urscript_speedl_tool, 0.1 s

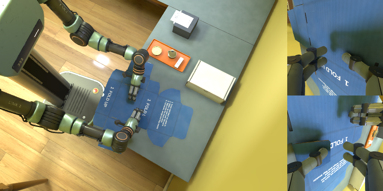R -31 1143 219, 33 70 63, 14 -70 70, 29, tips 0 -23 146, 12 23 147, -12 23 147. L -59 1168 329, -17 74 -65, 29 67 68, 27, tips 0 22 144, 12 -23 147, -12 -23 146. Base. Camera 1198, -1 96 28, 100 1 0

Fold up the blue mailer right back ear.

speedl(in_tool([0.122, -0.044, -0.138, 0.24, -0.01, 0.02]), a=5) # right
rq_move(193) # right
set_thumb([0.000, 0.000, 0.000]) # right
set_index([0.000, 0.000, 0.000]) # right
set_middle([0.000, 0.000, 0.000]) # right
speedl(in_tool([0.000, 0.000, 0.000, 0.00, 0.00, 0.00]), a=5) # left
rq_move(151) # left
set_thumb([0.000, 0.000, 0.000]) # left
set_index([0.000, 0.000, 0.000]) # left
set_middle([0.000, 0.000, 0.000]) # left
set_base([0.000, 0.000, 0.00])
